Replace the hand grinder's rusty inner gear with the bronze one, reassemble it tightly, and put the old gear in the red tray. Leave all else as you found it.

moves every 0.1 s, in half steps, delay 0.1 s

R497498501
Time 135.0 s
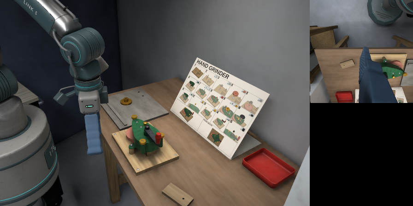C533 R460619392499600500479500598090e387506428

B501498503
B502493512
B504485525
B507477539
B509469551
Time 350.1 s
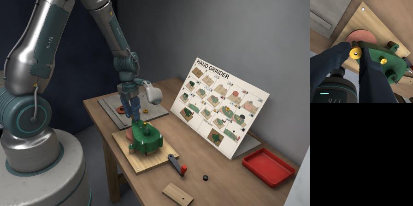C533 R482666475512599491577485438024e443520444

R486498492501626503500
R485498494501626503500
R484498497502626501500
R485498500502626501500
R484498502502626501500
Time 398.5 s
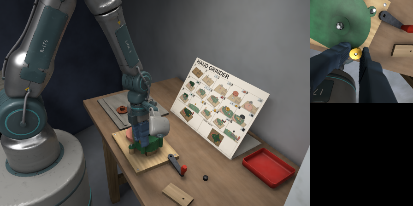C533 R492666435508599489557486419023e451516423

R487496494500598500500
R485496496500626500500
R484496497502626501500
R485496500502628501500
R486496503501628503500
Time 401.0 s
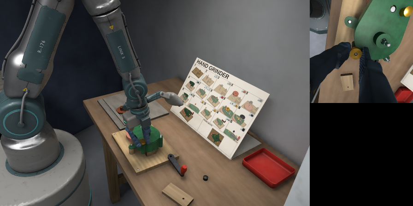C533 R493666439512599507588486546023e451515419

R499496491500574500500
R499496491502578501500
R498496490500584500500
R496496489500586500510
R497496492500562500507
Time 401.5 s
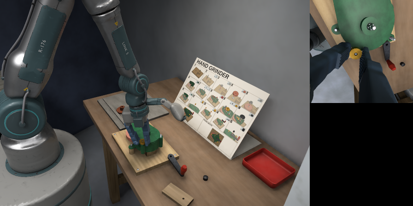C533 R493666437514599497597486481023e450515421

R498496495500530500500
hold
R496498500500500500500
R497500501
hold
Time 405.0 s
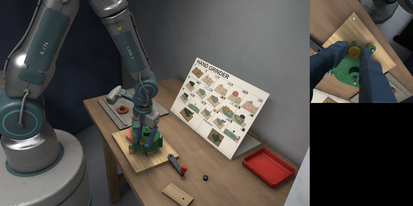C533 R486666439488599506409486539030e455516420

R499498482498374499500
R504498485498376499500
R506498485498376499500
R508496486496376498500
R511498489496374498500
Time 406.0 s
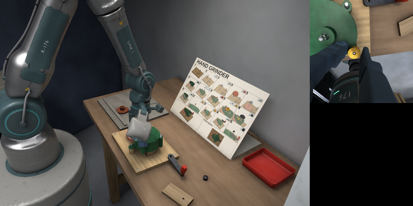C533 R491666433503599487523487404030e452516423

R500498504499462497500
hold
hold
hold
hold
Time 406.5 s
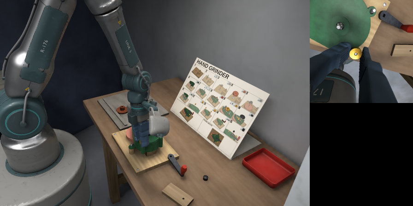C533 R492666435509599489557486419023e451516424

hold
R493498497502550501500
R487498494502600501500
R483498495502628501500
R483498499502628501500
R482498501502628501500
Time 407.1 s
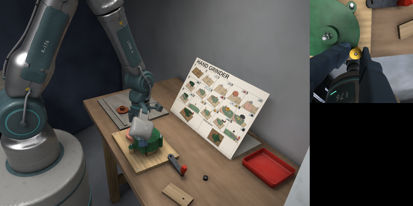C533 R490666434502599486507486401023e452516424

R483498504502630501500
R486498507502630501500
R487498510502630501500
R491498511502628501500
R493498512502628501500
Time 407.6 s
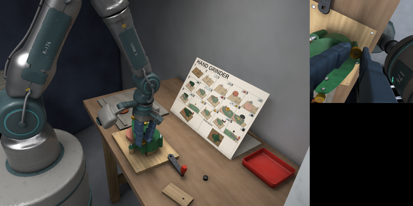C533 R487666436489599493414487451023e455517423

R497498512502630501500
R499498513502630501500
R502498510502630501500
R505498509503630499500
R508498508503630499500
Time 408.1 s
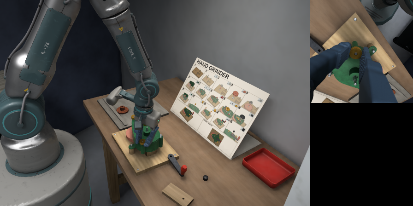C533 R487666440489599507419487556023e455517419

R509498504502630501500
R510500502504630502500
R512500498503628499500
R511500496503618499500
R509500495503608499500
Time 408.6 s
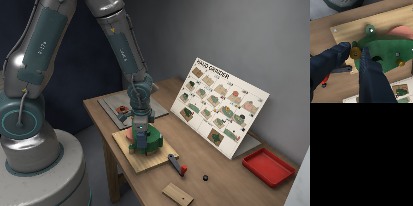C533 R490666441502599514514486598024e453515418

R508502492501596498500
R505502493500584500500
R503502493500576500500
R501502492501572498500
R501502492501570498500
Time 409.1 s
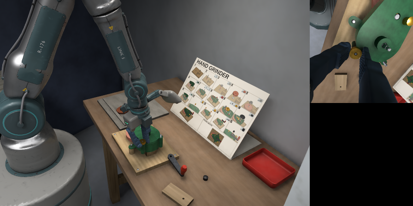C533 R493666439511599508580487558024e451515419

R499502493501572498500
R499502491500574500500
R498502490500572500500
R498502490500568500500
R498502490500562500500
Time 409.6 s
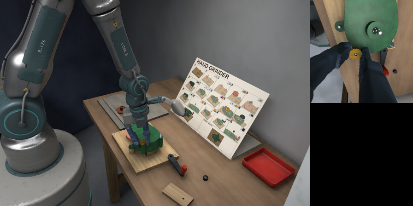C533 R493666438514599501599486502023e450515421

R497502492500554500500
R496502494500544500500
R497500497499526497500
R497500497
hold
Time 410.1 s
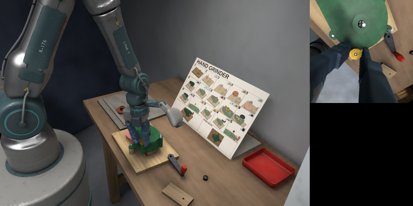C533 R493666436513599495592486462023e450515422

R498502499500500500500
hold
hold
hold
R498502499500500500510
R498502499500500500507
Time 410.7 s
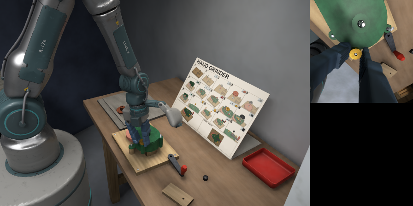C533 R493666436513599495591486462023e450515422

hold
hold
hold
R496502498
hold
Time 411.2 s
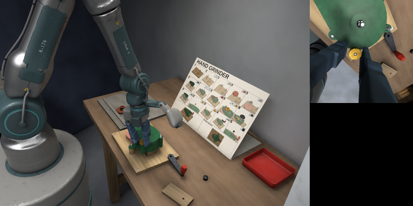C533 R493666436513599496591487461030e451515422

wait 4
R496498498
R499482497
R499460502498494499500
R499434528499464497500
R495426559498432499500
R492450595498410499500
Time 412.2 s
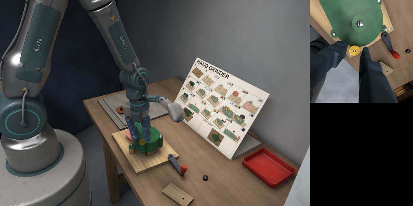C533 R493660438513599496594486469031e444512420

R491482618500404500500
R492506629500402500500
R492512631502404501500
R488518630502404501500
R486522629502404501500
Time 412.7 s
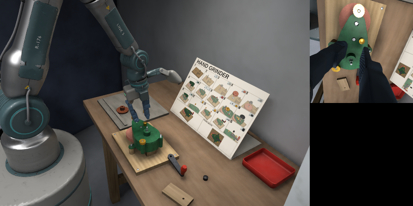C533 R492655466513599505587486547031e441512428

R487528627502404501500
R490532626504404502500
R489542622504404502500
R490548620502404501500
R489554617502404501500
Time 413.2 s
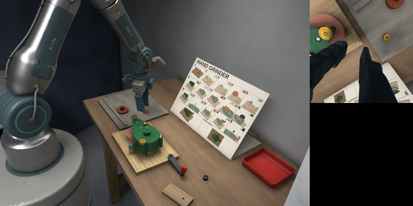C533 R490662497504599512524487596031e448523446

R489552613504406502500
R491544592504422502500
R493532567503442499500
R496518535503468499500
hold
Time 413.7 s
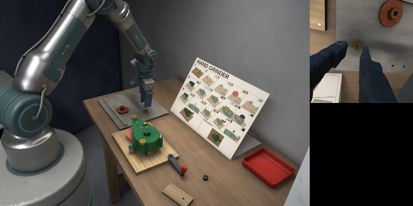C533 R488674522494599512455487588031e453538463

hold
hold
hold
R500498500
R501498498
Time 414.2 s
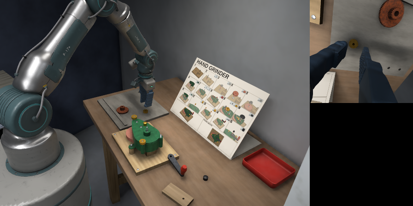C533 R488675524494599512450486586031e454540464

R501498498
hold
hold
R499528497
R496558498
R496568498
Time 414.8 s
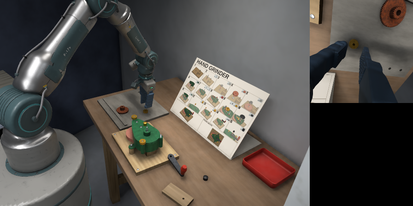C533 R488678524494599512450486586031e454541465

R498548499
R501524494
R501510492
hold
hold
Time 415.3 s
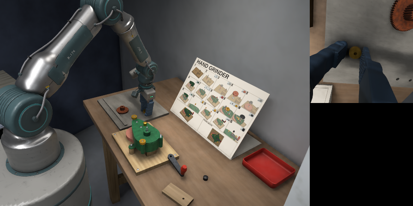C533 R488688523494599512451486586030e458548469

R499498497500500500480
hold
hold
hold
hold
hold
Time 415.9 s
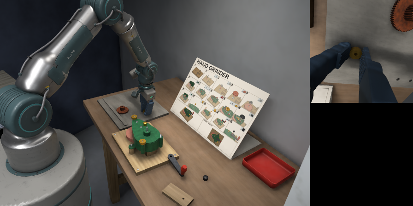C533 R488688523493599512451486586023e458548468

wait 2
R498478499
R501458494500492500500
R508442460500454500500
R518440423500412500500
R524440399500388500500
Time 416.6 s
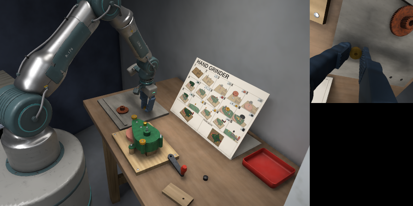C533 R489680519492599511434486574023e457543465

R524440397497382501500
R524440397496382500500
R524440397494382498500
R525442395496380498500
R526444394496380498500
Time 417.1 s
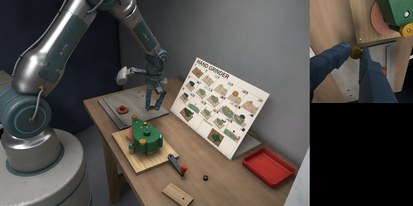C533 R495665494487599499402487483023e458532451

R529454393494382498500
R530466389494382498500
R529476386494382498500
R532480385496380498500
R532480385496382498500
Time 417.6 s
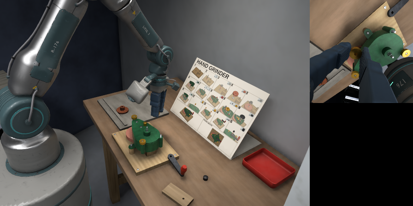C533 R503656467495599488465487407023e455522437

R530480389497386497500
R524482408497404497500
R518486434497428497500
R510492465497460497500
hold
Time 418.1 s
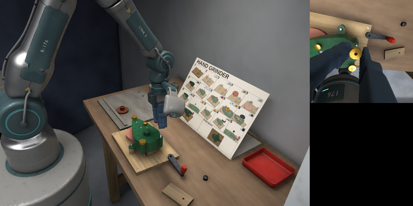C533 R509653444506599488543487411023e451516424

hold
hold
R496498498
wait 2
R494496499
hold
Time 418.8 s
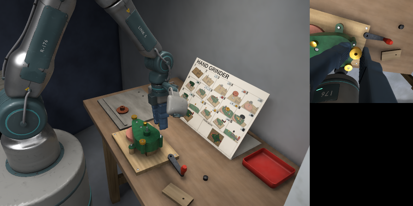C533 R509653444507599488546486412023e451515424

hold
R498498499
hold
hold
R497530501
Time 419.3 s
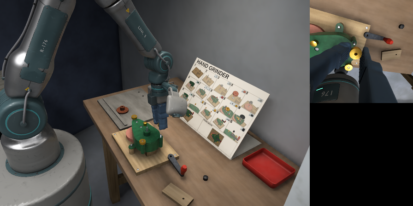C533 R509653444507599488546486412023e450515424

R496560500
R497560501
R498530499502500501500
R496512498
R496508498
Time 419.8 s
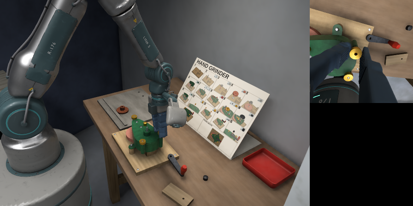C533 R509663444506599488546487412023e457520427

R497506501
hold
hold
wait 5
R498498499
R496502498500508500500
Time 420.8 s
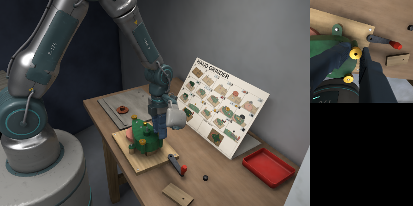C533 R509664444506599488546487412023e458521427

R492502499500548500500
R486500498500594500500
R483498499500620500500
R482498501499624502500
R483498504501624503500
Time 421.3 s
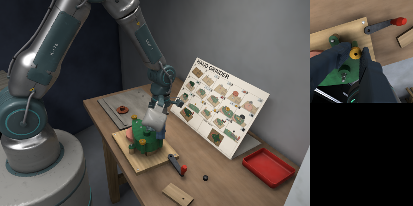C533 R507665444499599487483487402023e460522428

R484498506501624503500
R487498510502626501500
R488498512502626501500
R492498514502626501500
R496498514502624501500
